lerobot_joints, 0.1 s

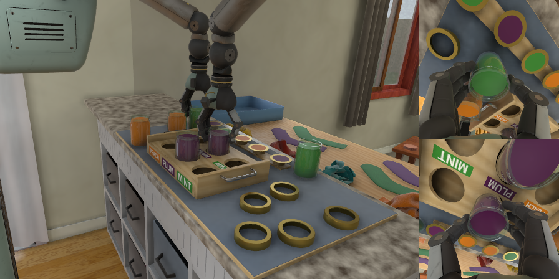R joints 96 11 -114 96 -66 4 54, 491 -18 98, 0 0 -100, -51 86 0, 62, tips 0 -42 145, 23 31 146, 0 38 146, -23 31 146. L joints 102 33 -126 88 -60 11 -91, 578 246 96, 0 0 -100, 56 -83 0, 61, tips 0 40 145, 23 -32 146, 0 -39 147, -23 -32 146. Torso joints 842. Camera -21 -736 399, 52 78 -34, 84 -54 4
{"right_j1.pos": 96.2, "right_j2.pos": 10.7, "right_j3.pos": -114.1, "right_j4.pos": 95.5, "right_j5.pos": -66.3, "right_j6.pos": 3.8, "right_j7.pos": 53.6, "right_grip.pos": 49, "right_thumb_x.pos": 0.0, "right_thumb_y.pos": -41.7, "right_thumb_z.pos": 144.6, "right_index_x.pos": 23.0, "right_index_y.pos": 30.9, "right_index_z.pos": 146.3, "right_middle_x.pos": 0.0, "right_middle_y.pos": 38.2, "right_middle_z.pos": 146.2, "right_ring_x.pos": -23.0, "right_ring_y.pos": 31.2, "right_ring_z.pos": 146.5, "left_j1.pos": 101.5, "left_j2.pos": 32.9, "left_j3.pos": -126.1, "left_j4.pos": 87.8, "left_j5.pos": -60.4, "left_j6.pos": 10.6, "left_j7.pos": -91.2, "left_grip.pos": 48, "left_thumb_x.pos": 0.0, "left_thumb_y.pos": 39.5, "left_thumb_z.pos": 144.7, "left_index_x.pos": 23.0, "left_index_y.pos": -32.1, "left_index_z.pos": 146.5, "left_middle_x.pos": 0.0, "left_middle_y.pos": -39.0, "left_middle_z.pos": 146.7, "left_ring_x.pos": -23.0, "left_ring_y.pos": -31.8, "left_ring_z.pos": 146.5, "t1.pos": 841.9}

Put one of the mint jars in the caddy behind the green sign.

{"right_j1.pos": 96.0, "right_j2.pos": 10.5, "right_j3.pos": -114.2, "right_j4.pos": 95.4, "right_j5.pos": -66.3, "right_j6.pos": 3.7, "right_j7.pos": 53.6, "right_grip.pos": 50, "right_thumb_x.pos": 0.0, "right_thumb_y.pos": -41.2, "right_thumb_z.pos": 144.6, "right_index_x.pos": 23.0, "right_index_y.pos": 31.8, "right_index_z.pos": 146.4, "right_middle_x.pos": 0.0, "right_middle_y.pos": 39.3, "right_middle_z.pos": 146.4, "right_ring_x.pos": -23.0, "right_ring_y.pos": 32.3, "right_ring_z.pos": 146.6, "left_j1.pos": 105.2, "left_j2.pos": 34.0, "left_j3.pos": -125.0, "left_j4.pos": 90.0, "left_j5.pos": -63.5, "left_j6.pos": 12.4, "left_j7.pos": -90.7, "left_grip.pos": 36, "left_thumb_x.pos": 0.0, "left_thumb_y.pos": 8.8, "left_thumb_z.pos": 136.8, "left_index_x.pos": 23.0, "left_index_y.pos": -14.1, "left_index_z.pos": 142.5, "left_middle_x.pos": 0.0, "left_middle_y.pos": -19.0, "left_middle_z.pos": 143.6, "left_ring_x.pos": -23.0, "left_ring_y.pos": -13.8, "left_ring_z.pos": 142.5, "t1.pos": 842.0}
